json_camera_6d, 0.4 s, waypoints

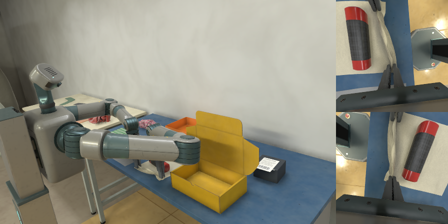R -33 337 1367, 13 94 33, 73 -31 60, 2. L -176 311 1499, 11 95 31, -74 28 -61, 9. Base. Camera 751, -11 -95 -31
{"right": {"position": [-0.033, 0.337, 1.367], "rotation": [-0.667, -0.164, 0.727, 0.735, -0.311, 0.603], "gripper": 0.002}, "left": {"position": [-0.176, 0.311, 1.499], "rotation": [0.664, 0.161, -0.730, -0.740, 0.280, -0.612], "gripper": 0.009}, "base": [0.000, 0.000, 0.000]}

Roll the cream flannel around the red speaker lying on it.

{"right": {"position": [-0.036, 0.316, 1.360], "rotation": [-0.658, -0.145, 0.739, 0.743, -0.288, 0.604], "gripper": 0.000}, "left": {"position": [-0.172, 0.291, 1.496], "rotation": [0.664, 0.156, -0.732, -0.739, 0.289, -0.609], "gripper": 0.004}, "base": [0.000, 0.000, 0.000]}
